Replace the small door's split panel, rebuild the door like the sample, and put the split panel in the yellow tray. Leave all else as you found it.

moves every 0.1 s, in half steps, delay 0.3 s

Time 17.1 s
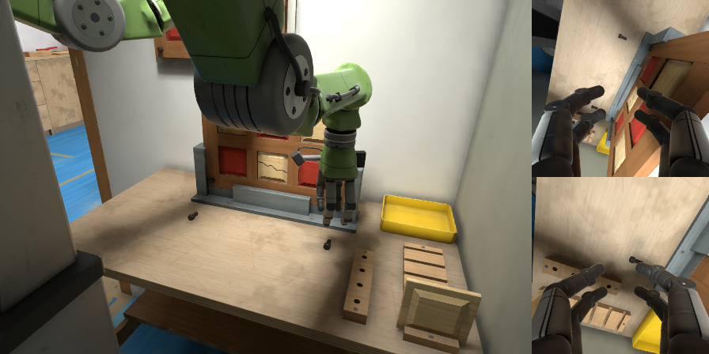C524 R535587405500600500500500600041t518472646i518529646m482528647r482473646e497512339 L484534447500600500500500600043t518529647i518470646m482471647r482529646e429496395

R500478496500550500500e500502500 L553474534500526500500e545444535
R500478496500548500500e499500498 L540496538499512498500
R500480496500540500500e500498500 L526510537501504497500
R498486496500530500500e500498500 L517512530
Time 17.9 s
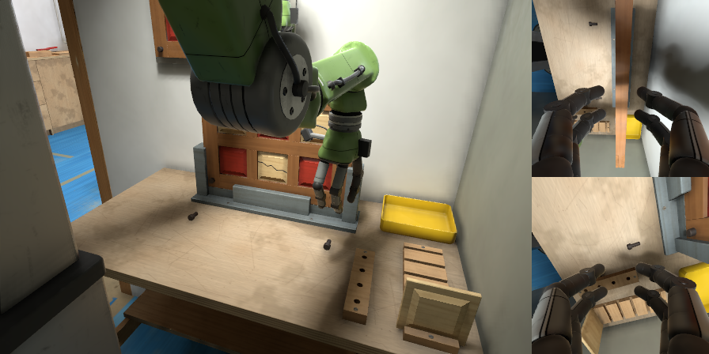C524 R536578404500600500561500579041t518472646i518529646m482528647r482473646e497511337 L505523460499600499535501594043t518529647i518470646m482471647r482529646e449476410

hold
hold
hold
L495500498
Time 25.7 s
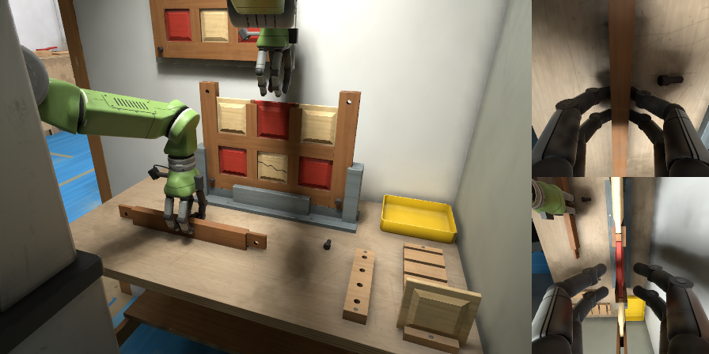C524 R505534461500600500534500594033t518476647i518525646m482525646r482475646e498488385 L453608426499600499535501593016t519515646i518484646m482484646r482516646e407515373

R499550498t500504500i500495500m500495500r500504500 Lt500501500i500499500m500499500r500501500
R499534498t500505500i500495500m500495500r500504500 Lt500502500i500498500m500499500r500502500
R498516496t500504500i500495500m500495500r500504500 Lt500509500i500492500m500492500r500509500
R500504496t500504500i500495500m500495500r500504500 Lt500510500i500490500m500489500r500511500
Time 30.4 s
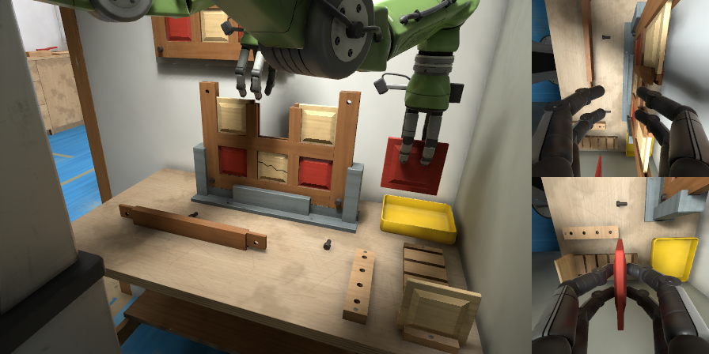C524 R571555398499600500534500594009t518488646i518513646m482512646r482487645e512499350 L496531450491600503535501594042t519529647i518471646m482471647r482529646e440485399

R511582474e503518497 L512562519501500497500e512502512
R501588491e505524502 L502578504e501510502
R497588499 L497584499
R496576500 L497576497
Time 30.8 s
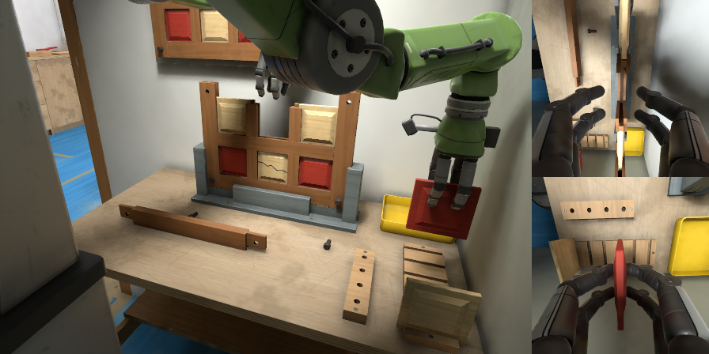C524 R580573385499600500534500594009t518488646i518513646m482512646r482487645e513503345 L505538460491600502535501594042t519529647i518471646m482471647r482529646e451478409

R496554502 L497556497
R496532502e504504505 L497534497e500524500
hold
hold
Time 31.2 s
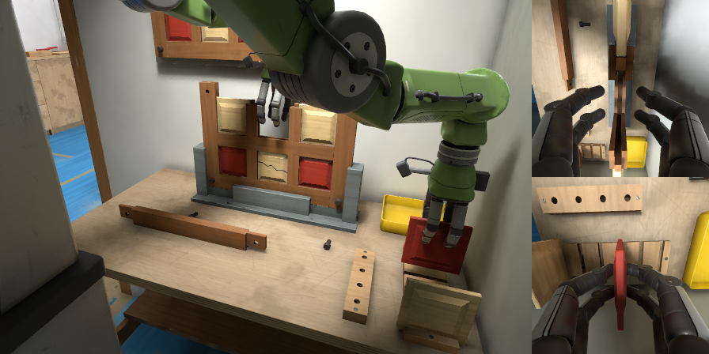C524 R580589384500600500534501594009t518488646i518513646m482512646r482487645e515507346 L505553461491600502535501594042t519529647i518471646m482471647r482529646e451482409

hold
hold
hold
L497500499
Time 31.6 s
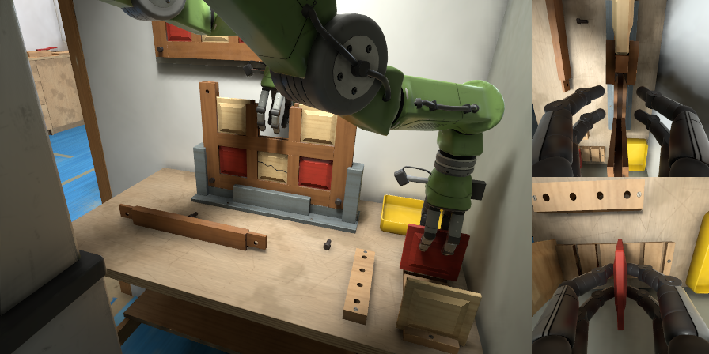C524 R579591385500600500534500594009t518488646i518513646m482512646r482487645e515507346 L505555460492600503535500594042t519529647i518471646m482471647r482529646e451484409

R498500501 L496500500
hold
hold
hold
R497500497
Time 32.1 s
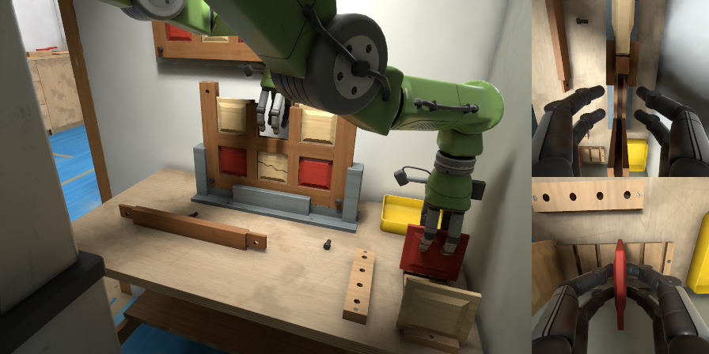C524 R579591385500600500534500594009t518488646i518513646m482512646r482487645e516507346 L504555461492600503535500594042t519529647i518471646m482471647r482529646e451485409

R495504498501496497500 L497498499
R495508498
R497508499500498500500
R497508499
R497508499
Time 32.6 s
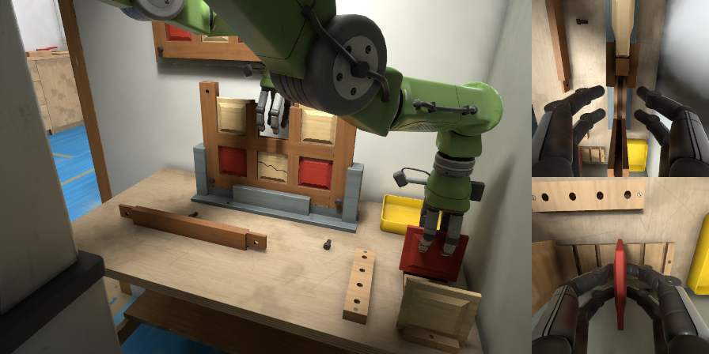C524 R579592385501600500533500594009t518488646i518513646m482512646r482487645e515507346 L504555461492600503535500594042t519529647i518471646m482471647r482529646e451485409

R497508499
R497508499
R497506499
hold
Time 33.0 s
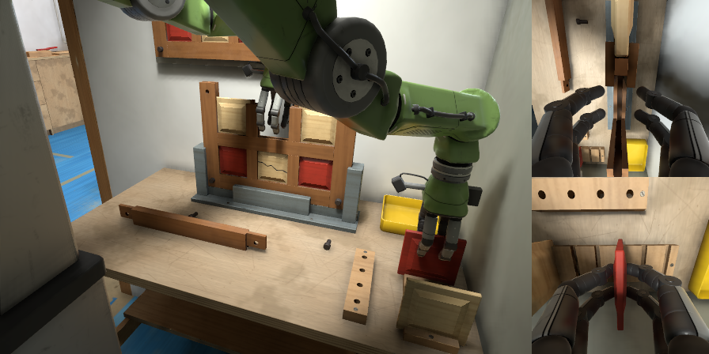C524 R579594385500600500533500595009t518488646i518513646m482512646r482487645e515508346 L504555461492600503535500594042t519529647i518471646m482471647r482529646e451484409

hold
R497498499t500522488i500469482m500470483r500529484e505488502 L497508499t500497500i500502500m500503500r500498500e504488505
Rt500508497i500488496m500489496r500511496e503488503 L497520499t500495500i500505500m500505500r500496500e506490504
Rt500499500i500500501m500500501r500499500 L497532497t500495500m500505500r500496500e506498504
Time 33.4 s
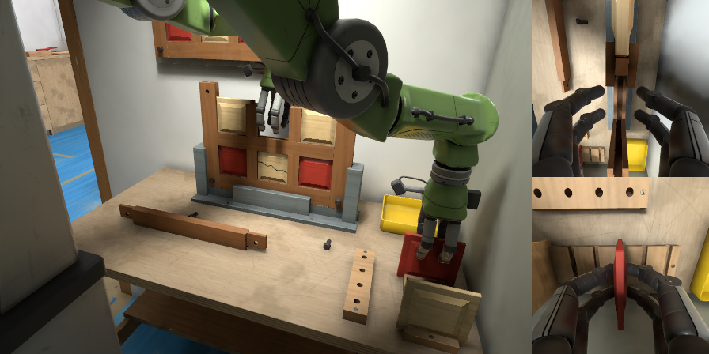C524 R579596385500600500533500595009t518488646i518513646m482512646r482487645e516508347 L504555461492600503535500594042t519529647i518471646m482471647r482529646e451484409

R497494499t500499500i500501500m500501500e501500502 L497540497t500495500i500505500m500505500r500496500e506508504
R497484499t500499500i500501500m500501500r500499500e497498499 L497532499t500495500i500505500m500505500r500496500e503502503
R499468498t500499499i500502499m500502499r500499499 L497522499t500495500i500505500m500505500r500496500e504500505
R499448498t500495499i500506499m500506499r500495499 L497510499t500495500i500505500m500505500r500496500e503498503
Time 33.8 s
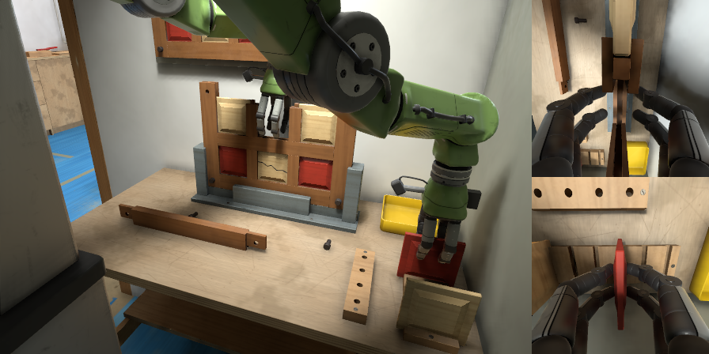C524 R579596385501600500533500595012t519486646i518514647m482513646r482486646e516507347 L504560461492600503535501594034t519524647i518475646m482475647r482526646e451483410

R497438497t500489500i500511499m500511499r500489500 Lt500495500i500505500m500505500r500496500e501502502
R497444499t500491501i500509500m500510500r500491501 Lt500495500i500505500m500505500r500496500
R497462499m500506501 Lt500500499i500499500m500501500r500496500
R498480501i500502501 Lt500500499m500500499r500496500
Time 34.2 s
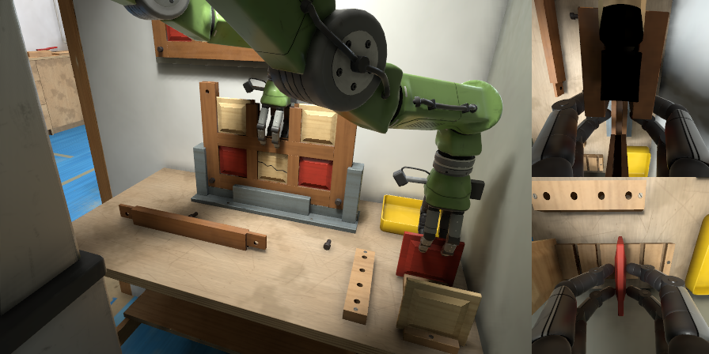C524 R579589385501600500533500595017t519483645i518517646m482516646r482483645e515506346 L504565461492600502535501594022t519518647i518480646m482480647r482521646e452484410

Li500499499r500496500
Rt500499500 Lt500488496i500517494m500517494r500486495
Lt500477490i500532485m500533484r500471485
Lt500470484i500542475m500543474r500461475
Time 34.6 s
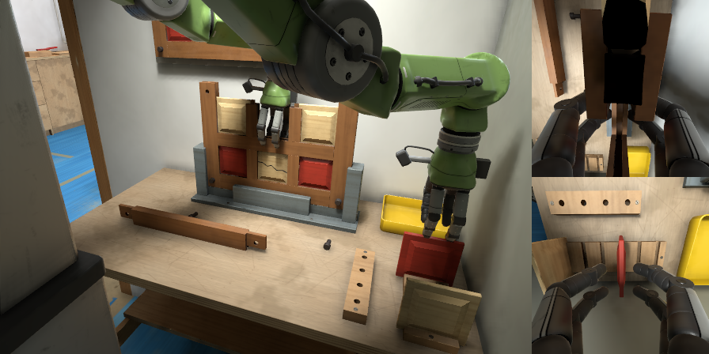C524 R579581385501600500533500595035t519475646i518526646m482526646r482475646e513504345 L504565461492600503535500594021t519518647i518481647m482481647r482517647e452484410

Li500540476m500541475
hold
hold
hold
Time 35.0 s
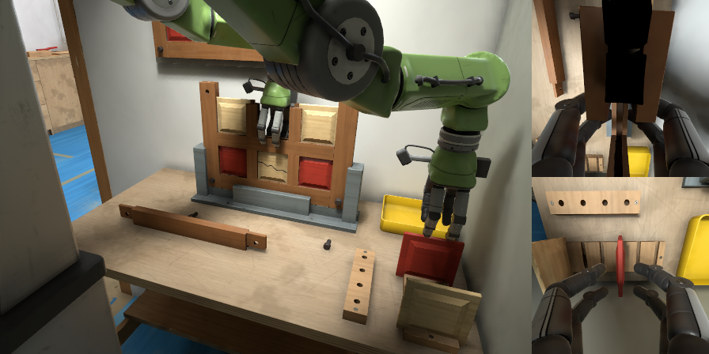C524 R579581385500600500533500595036t519474646i518526647m482526647r482475646e514503345 L504565461492600503535500594015t519515646i518484646m482484646r482515646e452485410

hold
L497494497
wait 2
L497496499
L497490499
L497476499
L497458497
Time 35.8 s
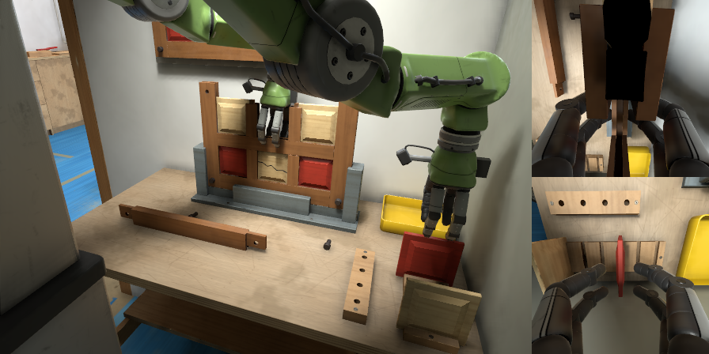C524 R579581385500600500533500595036t519474646i518526647m482526647r482475646e514503345 L504565461492600503535500594015t519515646i518484646m482484646r482515646e452485410

L497442497
L497428499
L497420499
L497416499
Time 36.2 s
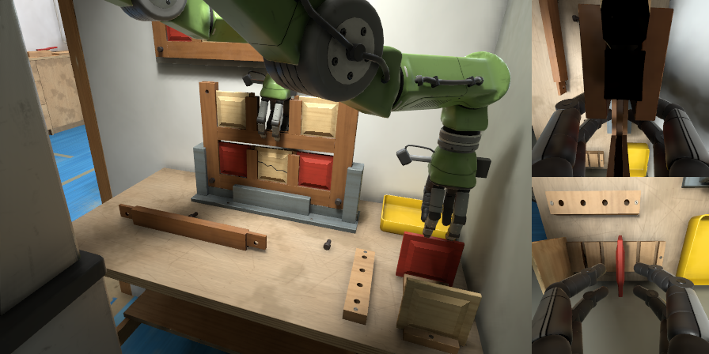C524 R579581385500600500533500595036t519474646i518526647m482526647r482475646e514503345 L504559461492600503535500594015t519515646i518484646m482484646r482515646e451485409

L497416497
L497416499
L497418499
L497418499
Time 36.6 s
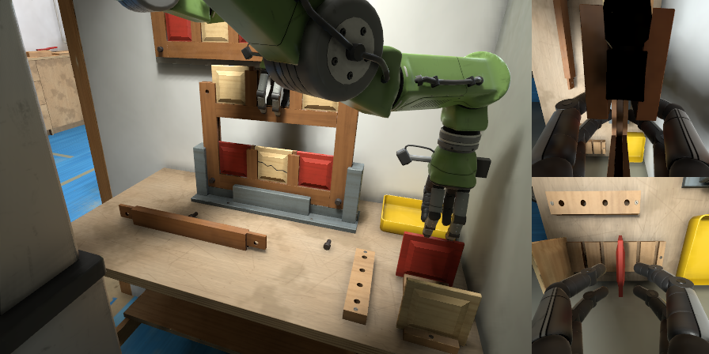C524 R579581385500600500533500595036t519474646i518526647m482526647r482475646e514503345 L504541461492600503535500594015t519515646i518484646m482484646r482515646e450480408

L496424495
L489438489
L481460480
R496490500 L468480466
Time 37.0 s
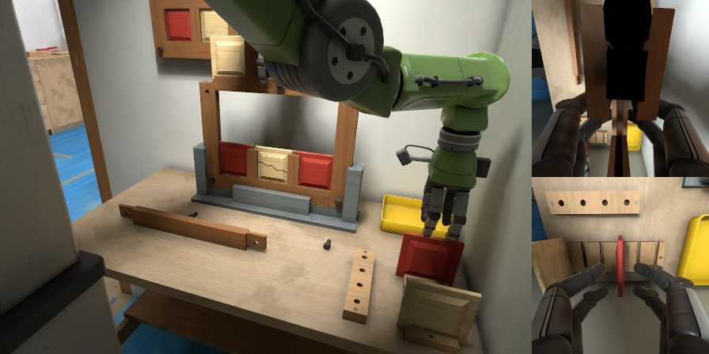C524 R579581385500600500533500595036t519474646i518526647m482526647r482475646e514503345 L504524461492600503535500594015t519515646i518484646m482484646r482515646e450472409

R493476503 L453494450
R482464520 L444506443
R467460546 L438520446498502501500
R454458571 L434536456
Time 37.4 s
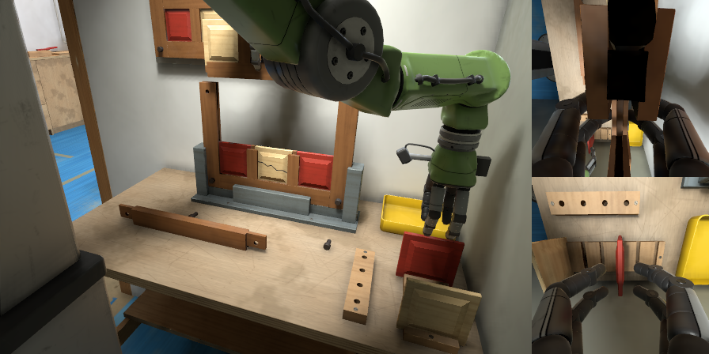C524 R579580385501600500533500595036t519474646i518526647m482526647r482475646e513503345 L500519455492600503535500594015t519515646i518484646m482484646r482515646e447471406

R446454588 L430556468
R436456592 L430572477499500503500
R429460584 L430578482
R418468573 L428578484
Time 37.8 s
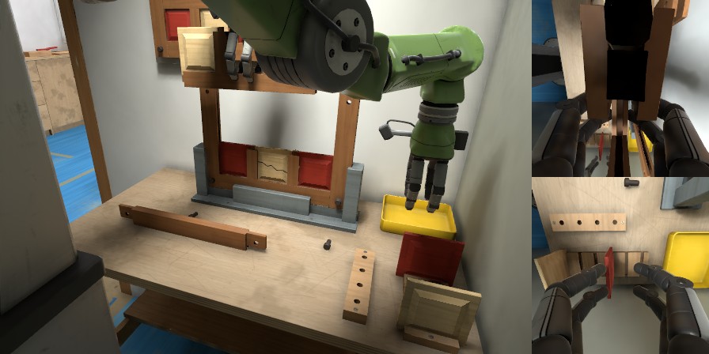C524 R572571397501600500533500595036t519474646i518526647m482526647r482475646e512502347 L487525445493600503536500593015t519515646i518484646m482484646r482515646e435479396

R406474561503502501500 L428578482
R397482549 L427576481
R390486544 L427576481
R386490543 L430578482e454528463
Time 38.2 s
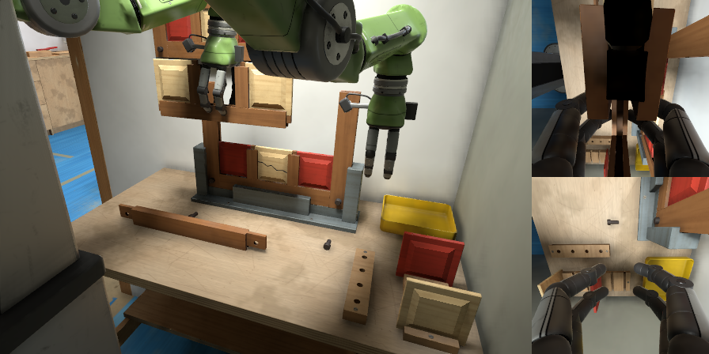C524 R555564415501600500533500594036t519474646i518526647m482526647r482475646e509500352 L472542441492600502536501593015t519515646i518484646m482484646r482515646e423490388

R386490543 L430578484
R388492543 L433576485
R388492543 L436570486
R400492546501502502500 L443562487
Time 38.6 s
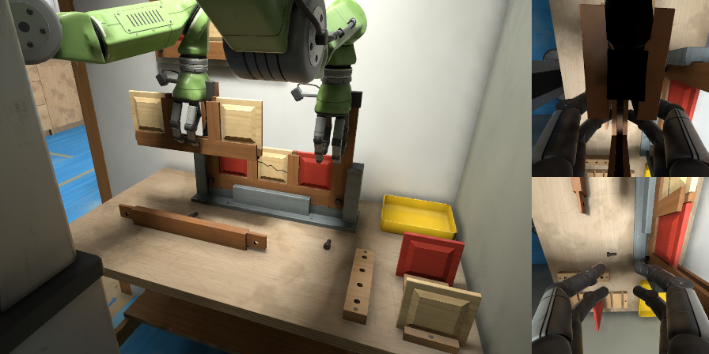C524 R532561425501600500533499594036t519474646i518526647m482526647r482475646e503501353 L456560438492600502536501593015t519515646i518484646m482484646r482515646e412499379

R422496552e488488544 L452552488
R449502560 L463538489
R475508569 L477524492
R493512577 L487514495
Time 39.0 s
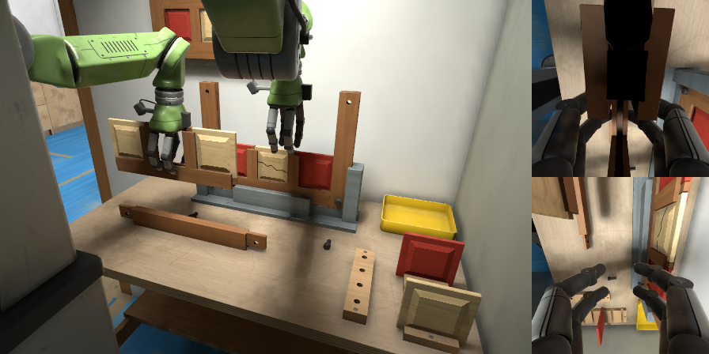C524 R509559435501600500534499594036t519474646i518526647m482526647r482475646e498501357 L443575435492600502535501593015t519515646i518484646m482484646r482515646e405504372

R503512579
R505510569
R506508552
R505504528
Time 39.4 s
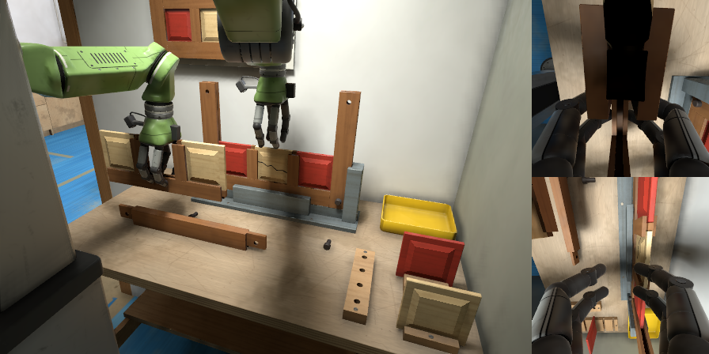C524 R504562451501600500534500594036t519474646i518526647m482526647r482475646e497498372 L438581434492600502536501593015t519515646i518484646m482484646r482515646e402506369

R504500509
hold
Lt500471483i500539477m500539476r500462476
R501498497
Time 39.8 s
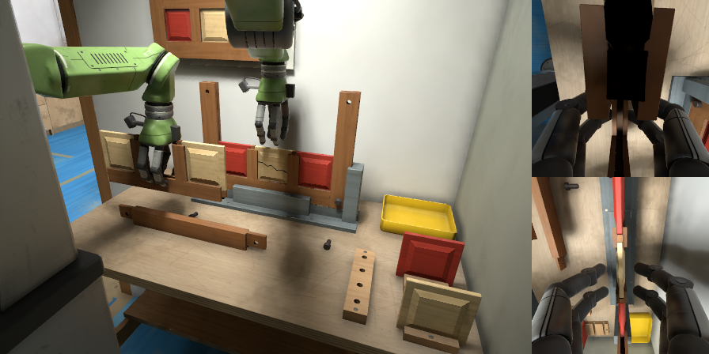C524 R504563461501600500534500594036t519474646i518526647m482526647r482475646e498494383 L438581434492600502536501593015t519515646i518484646m482484646r482515646e402506368

hold
hold
R501500497 L502500499
hold
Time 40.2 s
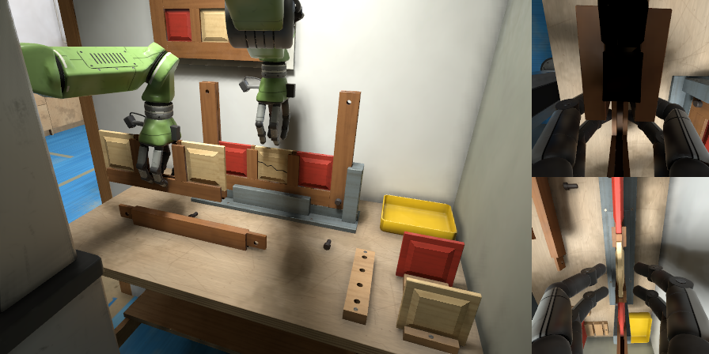C524 R504563461501600500534499594036t519474646i518526647m482526647r482475646e498494384 L438581434492600502536501593015t519515646i518484646m482484646r482515646e402506368

hold
R501498497
hold
R501500497t500502500i500497500m500497500r500502500
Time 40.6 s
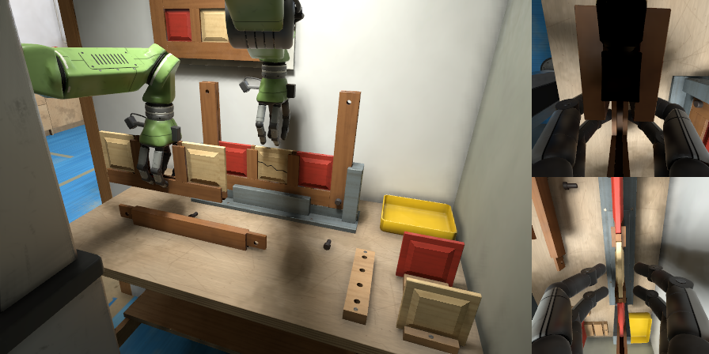C524 R505563461501600500534499594036t519474646i518526647m482526647r482475646e498494383 L439581434491600502536501593015t519515646i518484646m482484646r482515646e402506369

R500514496t500504500i500495500m500495500r500504500
R498530496t500504500i500495500m500495500r500504500
R498548496t500504500i500495500m500495500r500504500
R499556498t500504500i500495500m500495500r500504500
R500550496t500504500i500495500m500495500r500504500
R499534498t500504500i500495500m500495500r500504500
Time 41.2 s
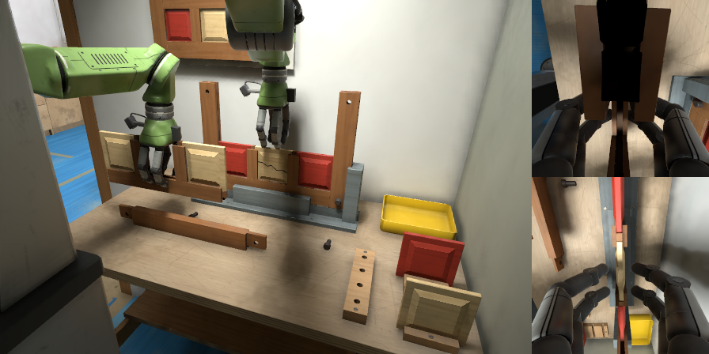C524 R505568460501600500534500594028t519478646i518521647m482521647r482478646e498495384 L439581434491600502536501593015t519515646i518484646m482484646r482515646e402506369

R499518498t500504500i500495500m500495500r500504500
Rt500504500i500495500m500495500r500504500
Rt500504500i500495500m500495500r500504500
Rt500501500i500498499m500498499r500501500
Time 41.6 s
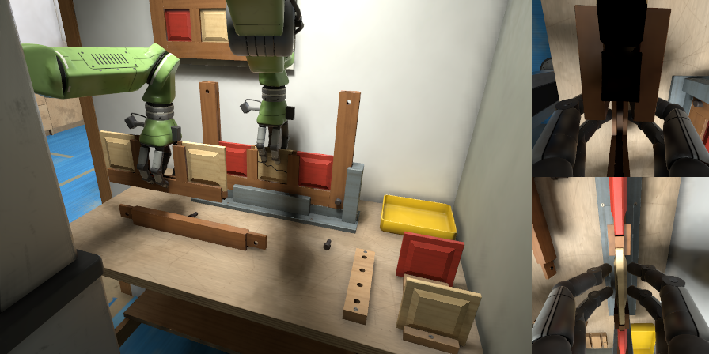C524 R505578460501600500534500594018t519482646i518516647m482516647r482482646e498497385 L439581434491600502536501593015t519515646i518484646m482484646r482515646e402506369

Rt500511495i500483492m500483492r500516493
Rt500521489i500469482m500469482r500530484
Rt500528485i500461475m500462475r500538476
Rt500527484i500461474m500462474r500538475
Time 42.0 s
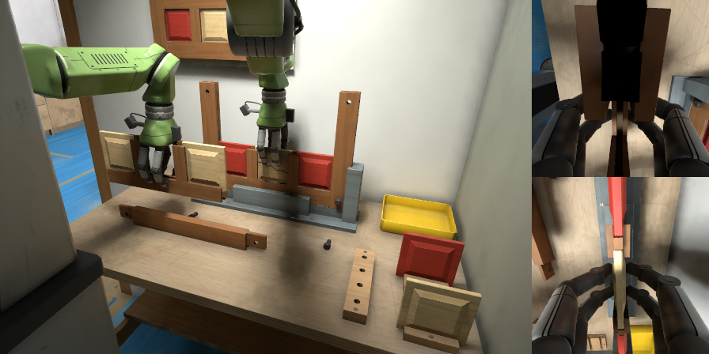C524 R505578460501600500534499594013t519484647i518514647m482514647r482484647e498497385 L439581434492600502536501593015t519515646i518484646m482484646r482515646e402506369

hold
Rr500538476
hold
R500496496
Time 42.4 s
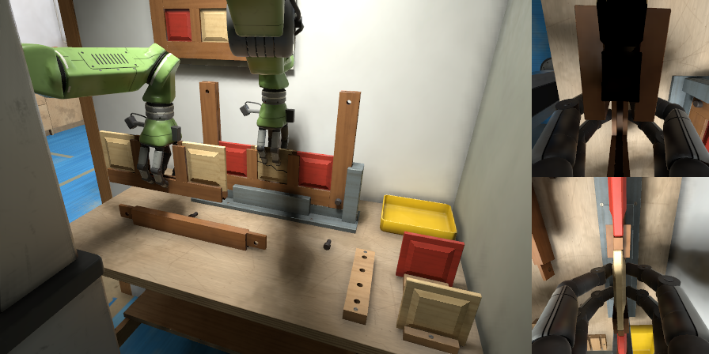C524 R505578460501600500534499594009t519487645i518512646m482512646r482486645e498497385 L439581434491600502536501593015t519515646i518484646m482484646r482515646e402506369

hold
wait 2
R498480496
R498458496
R499432498
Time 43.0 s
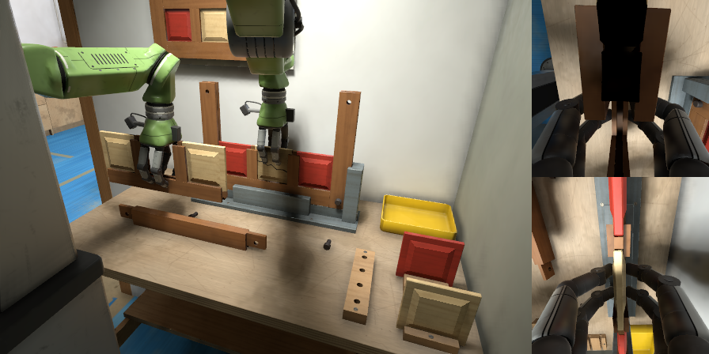C524 R505578460501600501534499594009t519487645i518512646m482512646r482487645e498497385 L439581434491600502536501593015t519515646i518484646m482484646r482515646e402506369

R501414497
R501404497
R500404496
R498418486
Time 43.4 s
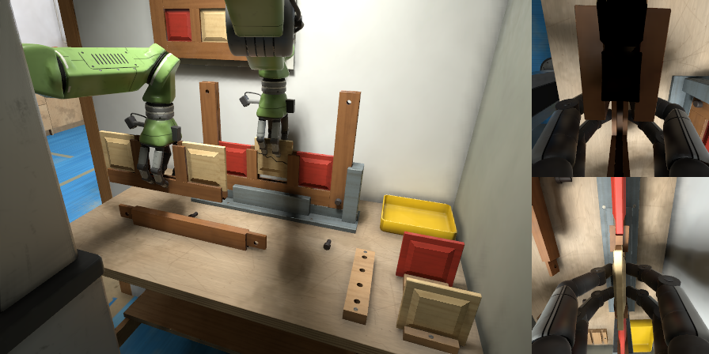C524 R504570460501600501534499594009t519487645i518512646m482512646r482487645e498496383 L439581434491600502536501593015t519515646i518484646m482484646r482515646e402506369

R498440468
R497468436
R501488409
R515496401
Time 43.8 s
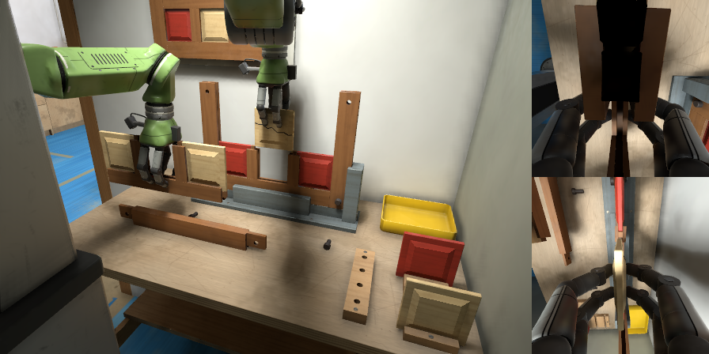C524 R504551459501600501534499594009t519487645i518512646m482512646r482487645e498492381 L439581434492600502536501593015t519515646i518484646m482484646r482515646e402506369

R534498406
R565498423
R594498439
R610498447
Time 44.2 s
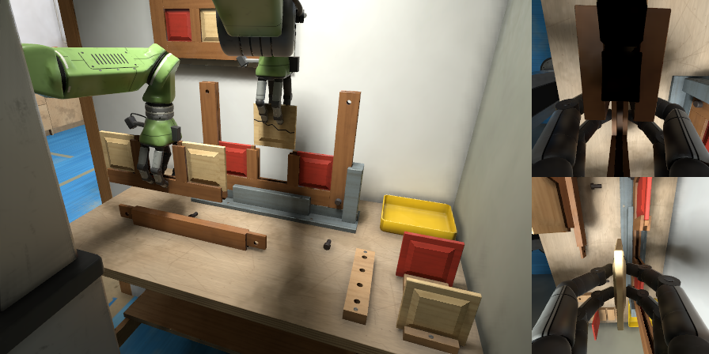C524 R505546443501600501534498594009t519487645i518512646m482512646r482486645e498496366 L439581434492600502536501593015t519515646i518484646m482484646r482515646e402506369

R616500450
R616496451
R616496450
R616498451
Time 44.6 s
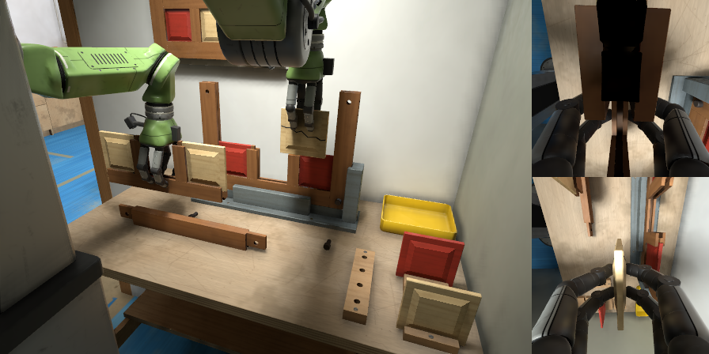C524 R523546428500600501534499594009t519487645i518512646m482512646r482487645e501497355 L439581434492600502536501593015t519515646i518484646m482484646r482515646e402506369

R615506454
R612520457
R609534461
R605550465
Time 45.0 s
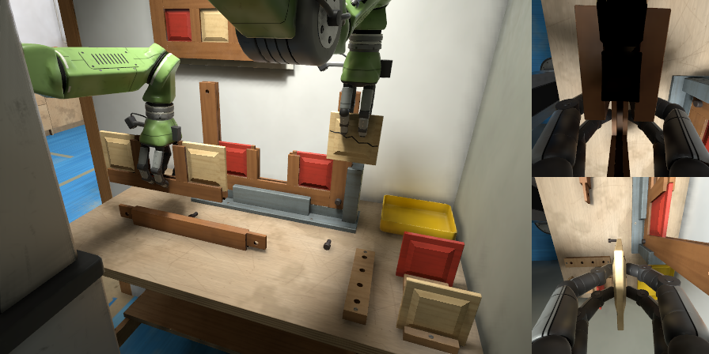C524 R548546419500600501534499594009t519487645i518512646m482512646r482487645e507496354 L439581434492600502536501593015t519515646i518484646m482484646r482515646e402506369

R600562469
R589570474
R571574479
R542584487
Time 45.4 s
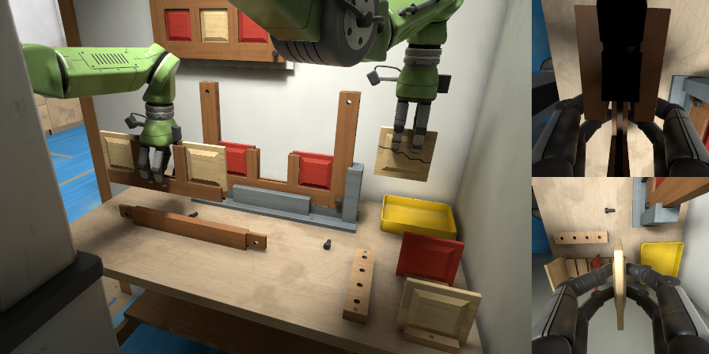C524 R574555410499600500534500594009t519487645i518512646m482512646r482487645e520497357 L439581434491600502536501593015t519515646i518484646m482484646r482515646e402506369

R517590493
R501592497
R497586499
R497568499
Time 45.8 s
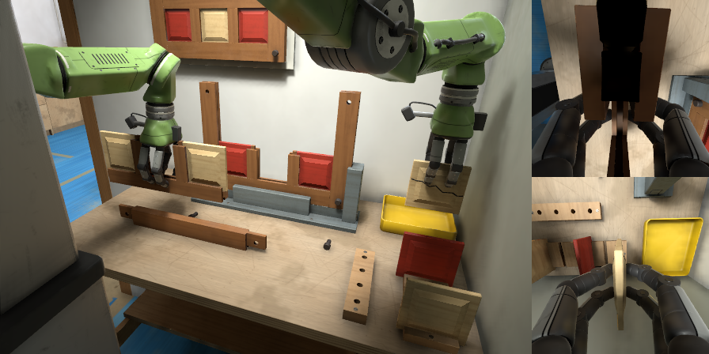C524 R587570407499600500534500594009t519487645i518512646m482512646r482487645e527499359 L439581434491600503536501593015t519515646i518484646m482484646r482515646e402506369

R497546499
R497522499
Re503480503
Re503482503
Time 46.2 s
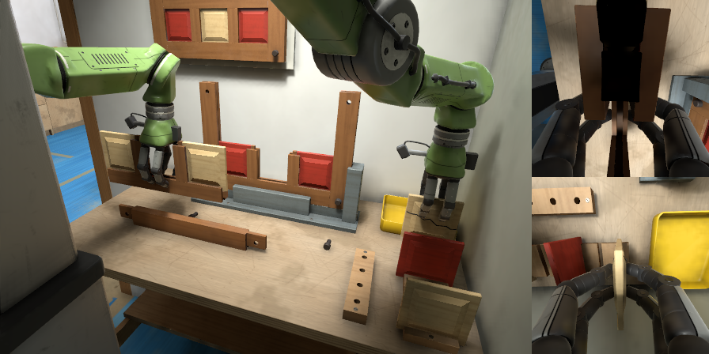C524 R587588406500600500534500594009t519487645i518512646m482512646r482487645e529502361 L439581434491600502536501593015t519515646i518484646m482484646r482515646e402506369

R497498499502500499500
hold
hold
Lr501463477
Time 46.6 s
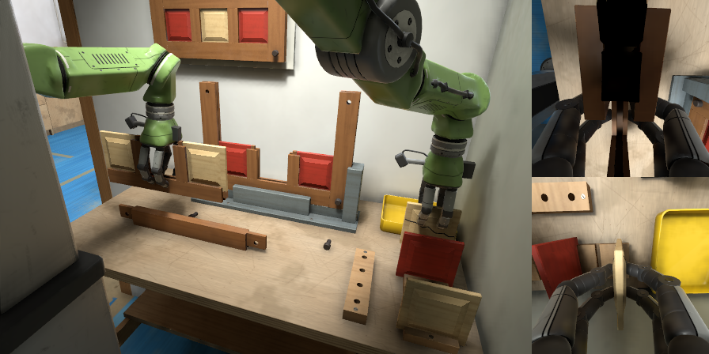C524 R587591406500600500534500594009t519487645i518512646m482512646r482487645e530501361 L439581434491600502536501593015t519515646i518484646m482484646r482515646e402505369

hold
hold
hold
R497498499
hold
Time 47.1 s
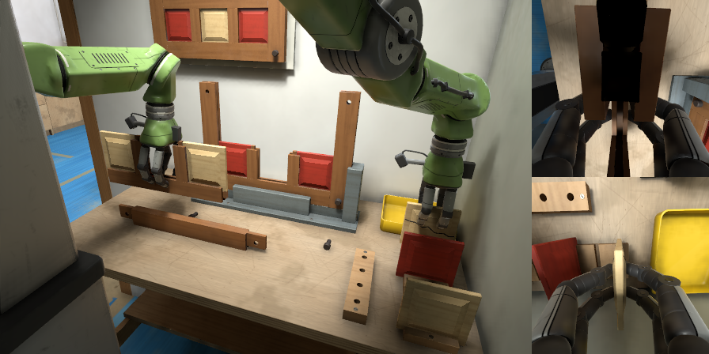C524 R587591407501600501534499594009t519487645i518512646m482512646r482487645e530500361 L439581434491600502536501593015t519515646i518484646m482484646r482515646e402505369

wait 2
R497498499499498498500
R497502499
R497506499
R497508499
R497508497
R499506498
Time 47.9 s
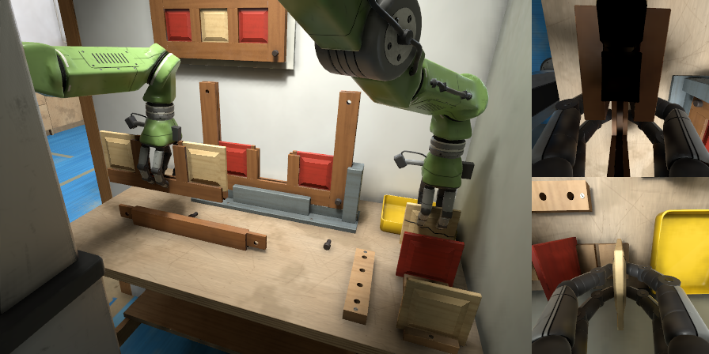C524 R587592407501600501533499594009t519487645i518512646m482512646r482487645e530501362 L439581434491600502536501593015t519515646i518484646m482484646r482515646e402505369

R499506498
R497506499
R497506499
R497506499
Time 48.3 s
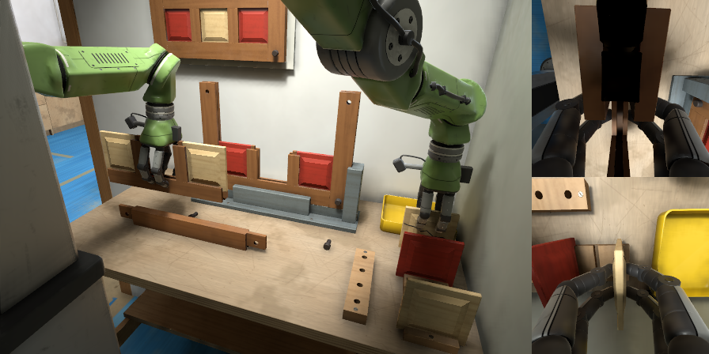C524 R587594407501600501533499594009t519487645i518512646m482512646r482487645e530501362 L439581434491600502536501593015t519515646i518484646m482484646r482515646e402505369

R497506499
hold
hold
Rt500520490i500469482m500470483r500530484
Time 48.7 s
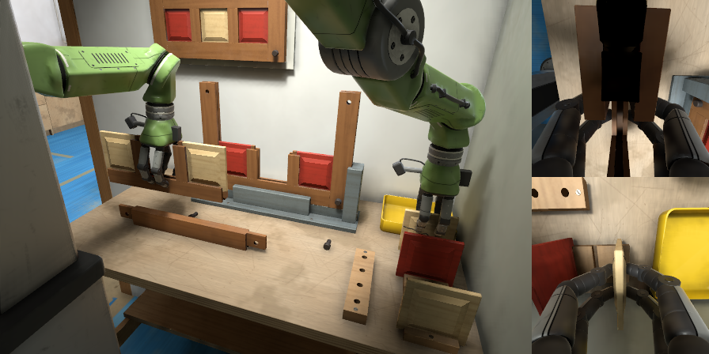C524 R587596407501600501533499594009t519487645i518512646m482512646r482487645e531501363 L439581434491600502536501593015t519515646i518484646m482484646r482515646e402505369

R499498498t500507497i500488496m500489496r500511496
Rt500499500i500500501m500501500r500500501
R497496497t500499500i500501500r500499500
R497482497t500499500i500502500m500501500r500499500
R499462498t500499499i500502499m500501499r500498499
R499438498t500495499i500507499m500507499r500495499
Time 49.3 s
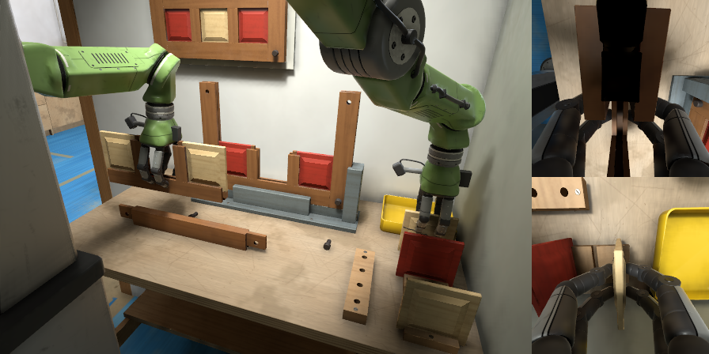C524 R587596407501600501533499594012t519485646i518513647m482513646r482485646e531501363 L439581434491600502536501593015t519515646i518484646m482484646r482515646e402505369

R497424497t500490501i500511500m500512500r500490500
R493432488t500492501m500510501r500492501
R489450474t500495501
R480474448
